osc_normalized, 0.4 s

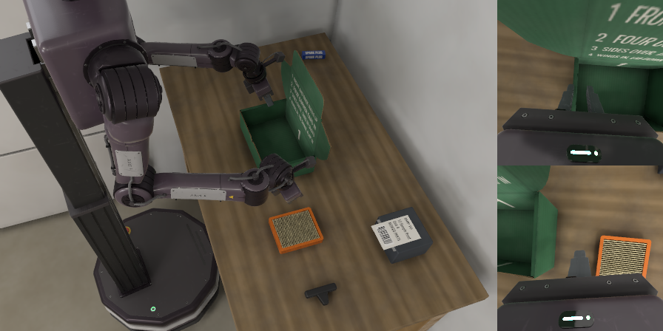R 434 -271 81, 37 13 -92, 4 -99 -12, 0. L 517 46 123, 33 -5 -94, -14 -99 0, 24. Base. Camera 17 -853 1235, 24 51 -82, 90 -43 0

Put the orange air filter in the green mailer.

[0.001, -0.027, -0.013, 0.003, -0.004, 0.000, 1.00, -0.001, -0.028, -0.001, 0.003, -0.004, 0.001, 0.56, 0.006, -0.467, -0.155]
